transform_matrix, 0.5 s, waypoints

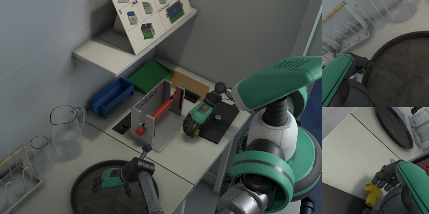R 325 -261 29, 15 3 -99, 37 93 8, 49, tips 15 15 124, 21 78 126, 4 79 125, -12 79 122, -28 81 110. L 502 205 120, 0 0 -100, -100 0 0, 96, tips 15 12 123, 21 -106 124, 4 -106 125, -13 -107 122, -28 -104 102. Base. Camera 130 990 1360, 20 -69 -69, -94 -33 6
right matrix: -0.918 0.367 0.151 0.325 0.376 0.926 0.029 -0.261 -0.130 0.083 -0.988 0.029; gripper: 0.049; thumb: 0.015 0.015 0.124; index: 0.021 0.078 0.126; middle: 0.004 0.079 0.125; ring: -0.012 0.079 0.122; little: -0.028 0.081 0.110
left matrix: 0.001 -1.000 0.000 0.502 -1.000 -0.001 0.000 0.205 0.000 0.000 -1.000 0.120; gripper: 0.096; thumb: 0.015 0.012 0.123; index: 0.021 -0.106 0.124; middle: 0.004 -0.106 0.125; ring: -0.013 -0.107 0.122; little: -0.028 -0.104 0.102
base: 0.000 0.000 0.000

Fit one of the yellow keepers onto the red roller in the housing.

right matrix: -0.918 0.367 0.152 0.325 0.375 0.926 0.030 -0.261 -0.130 0.085 -0.988 0.028; gripper: 0.020; thumb: 0.015 0.025 0.124; index: 0.021 0.068 0.126; middle: 0.004 0.068 0.125; ring: -0.012 0.067 0.122; little: -0.028 0.069 0.110
